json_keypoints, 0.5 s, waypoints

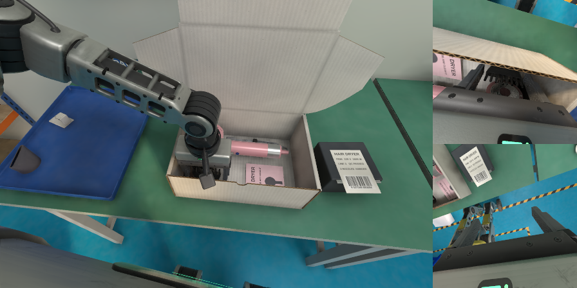R 280 -340 299, 0 0 -100, 0 -100 0, 110. L 339 90 46, 0 -1 -100, -11 99 -1, 85. Base. Head 12 54. Camera 111 15 500, 57 12 -81, 21 -98 0
{"right": {"points": [280.0, -340.4, 419.1, 280.0, -275.4, 299.1, 279.9, -405.4, 299.1]}, "left": {"points": [338.7, 90.4, 165.7, 333.4, 141.9, 45.4, 344.6, 37.7, 46.0]}, "base": [0.0, 0.0, 0.000], "head": [0.211, 0.944]}

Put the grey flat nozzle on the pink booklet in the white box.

{"left": {"points": [338.8, 96.9, 251.9, 334.3, 149.4, 132.0, 343.6, 45.0, 131.8]}, "base": [0.1, 0.0, 0.000]}
